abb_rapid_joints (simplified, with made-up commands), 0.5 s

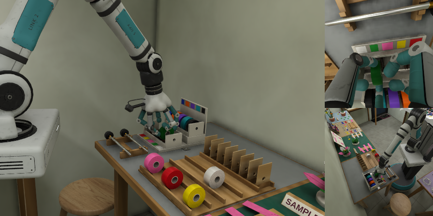R joints -30 20 118 -6 30 -12, 507 238 50, 20 5 -98, 66 73 17, 48, tips 0 -17 143, 25 -8 109, 16 22 109, -29 42 148, -26 -9 108. Torso joints 593. Base. Camera 300 -808 448, 19 94 -28, 98 -18 4
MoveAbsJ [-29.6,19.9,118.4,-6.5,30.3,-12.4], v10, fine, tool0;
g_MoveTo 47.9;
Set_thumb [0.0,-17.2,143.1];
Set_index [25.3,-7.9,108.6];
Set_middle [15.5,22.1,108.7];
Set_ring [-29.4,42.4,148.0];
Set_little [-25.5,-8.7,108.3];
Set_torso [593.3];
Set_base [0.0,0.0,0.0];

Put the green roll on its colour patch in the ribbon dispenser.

MoveAbsJ [-29.2,20.6,118.7,-5.9,28.9,-13.3], v20, fine, tool0;
g_MoveTo 33.1;
Set_thumb [0.0,-14.1,141.3];
Set_index [25.4,-8.0,108.5];
Set_middle [15.8,21.6,108.9];
Set_ring [-25.9,36.0,147.0];
Set_little [-25.6,-8.8,108.2];
